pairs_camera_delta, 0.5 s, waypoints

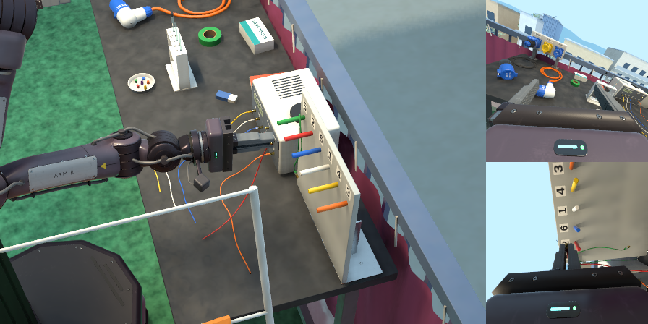R 48 -43 1483, 98 -11 14, -3 67 74, 5. L -484 -455 1998, 94 -21 25, 32 48 -82, 110. Base. Camera 2186, -2 -66 -75

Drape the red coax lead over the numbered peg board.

R: position x=+0 y=+0 z=+1 rotation rx=-0.2 ry=-0.1 rz=+0.0 grip=-5 | L: position x=+0 y=+0 z=+0 rotation rx=+0.0 ry=-0.1 rz=+0.0 | base forward=+0 left=+0 turn_left=+0.0
